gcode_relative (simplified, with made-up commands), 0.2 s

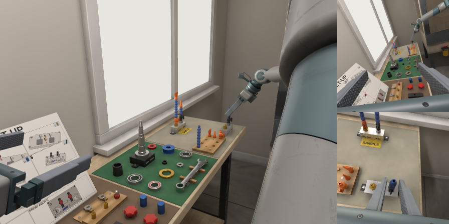R 662 -596 100, 58 13 -81, 22 -98 0, 30. L 453 396 329, 46 -86 -22, -89 -42 -19, 128. Base. Camera 37 540 525, 65 -69 -31, -73 -68 -1

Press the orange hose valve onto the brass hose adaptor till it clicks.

T1 G91 G1 X-6.3 Y-0.7 Z8.1
